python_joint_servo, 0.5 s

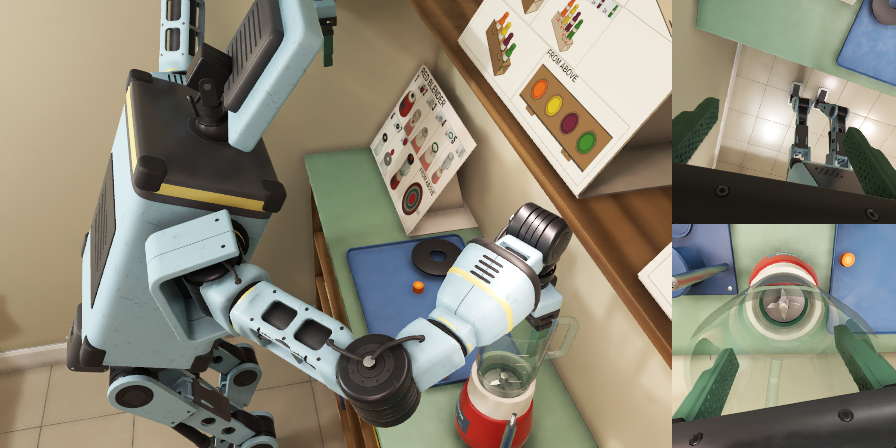R joints 126 63 -81 89 -86 107 -160, 510 -429 1073, 1 0 -100, -12 99 0, 86. L joints 16 139 38 103 142 -96 37, 380 289 1252, 0 0 -100, 0 -100 0, 110. Torso joints 417. Base. Camera 48 -1000 1889, 20 73 -65, 96 -28 -1
right.servo_j([2.195, 1.103, -1.422, 1.558, -1.495, 1.867, -2.787])
right.gripper.move(0.086)
left.servo_j([0.287, 2.432, 0.656, 1.791, 2.487, -1.668, 0.641])
left.gripper.move(0.110)
torso.move(0.417)
base.move(0.000, 0.000, 0.000)

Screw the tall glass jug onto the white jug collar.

right.servo_j([2.211, 1.101, -1.458, 1.559, -1.489, 1.858, -1.984])
right.gripper.move(0.095)
left.servo_j([0.286, 2.433, 0.657, 1.789, 2.487, -1.668, 0.640])
